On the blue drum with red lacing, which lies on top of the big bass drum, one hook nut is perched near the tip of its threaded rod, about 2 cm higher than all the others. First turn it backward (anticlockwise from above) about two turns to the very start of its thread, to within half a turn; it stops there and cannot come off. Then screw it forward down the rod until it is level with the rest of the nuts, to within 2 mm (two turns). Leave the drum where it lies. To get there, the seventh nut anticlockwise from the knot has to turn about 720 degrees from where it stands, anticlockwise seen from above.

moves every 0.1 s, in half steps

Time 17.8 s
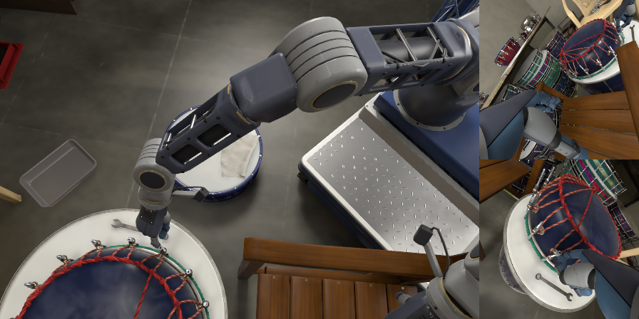C567 R465696293511597522456524414000t527565579i523590603m505534554r492531550e530595326 L564654245500600500576500565080t513510603i518411604m503411605r489410602e621539288

R514498508i502501500
R516498502
R517498496i502502499
R515498491
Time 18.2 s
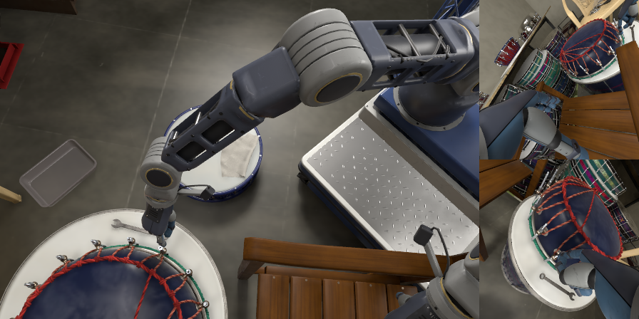C567 R468696294511597522456524413000t527565579i525590603m505534554r492531550e531592326 L564654245500600500576500565080t513510603i518411604m503411605r489410602e621539288

R509498489i500502499
R502496486
R495496485
R492498488i499501500
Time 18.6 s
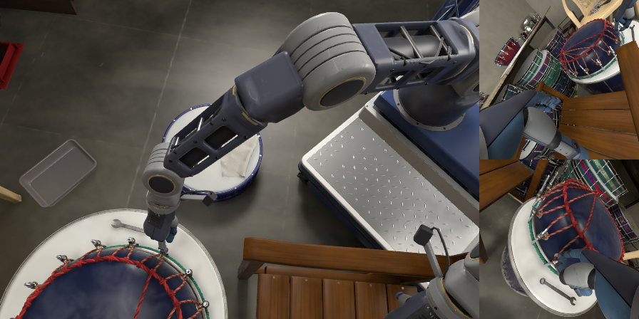C567 R469696291511597522456524413000t527565579i525592602m505534554r492531550e532592325 L564654245500600500576500565080t513510603i518411604m503411605r489410602e621539288

R490498494
R486498498
R485498505i498500500
R487498510i498500500
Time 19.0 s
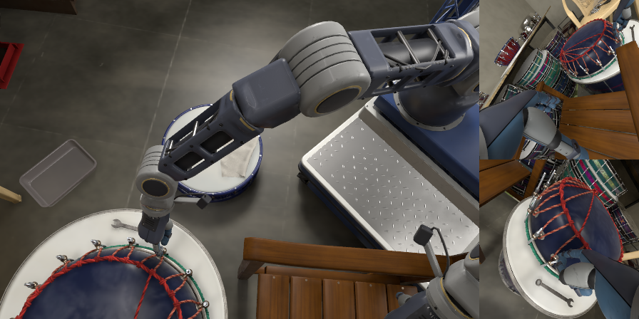C567 R466696290511597522456524413000t527565579i525594601m505534554r492531550e531595324 L564654245500600500576500565080t513510603i518411604m503411605r489410602e621539288

R492498514
R498498516i499498501
R504498517i499497501
R511498515
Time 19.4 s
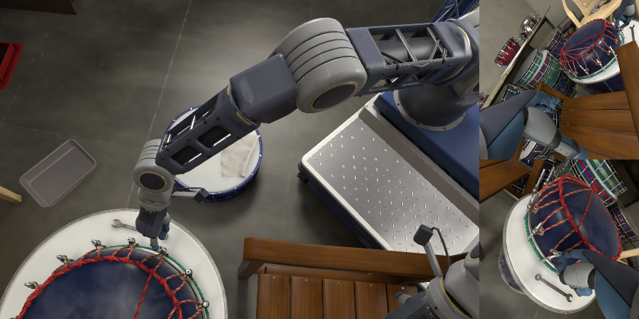C567 R465696293511597522456524413000t527565579i523594601m505534554r492531550e530595326 L564654245500600500576500565080t513510603i518411604m503411605r489410602e621539288

R516498509i501497501
R517498500
R517498494
R515498489i502500500
